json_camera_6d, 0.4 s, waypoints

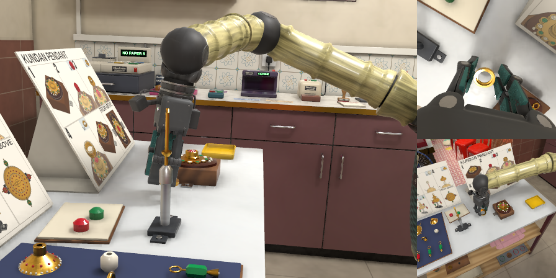R -91 63 864, -20 96 17, -23 -21 95, 45. Camera 1152, 4 -98 -21
{"arm": {"position": [-0.091, 0.063, 0.864], "rotation": [-0.951, -0.156, -0.267, -0.232, -0.212, 0.949], "gripper": 0.045}}

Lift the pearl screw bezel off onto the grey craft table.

{"arm": {"position": [-0.044, 0.043, 0.851], "rotation": [-0.781, -0.560, -0.276, -0.186, -0.214, 0.959], "gripper": 0.036}}
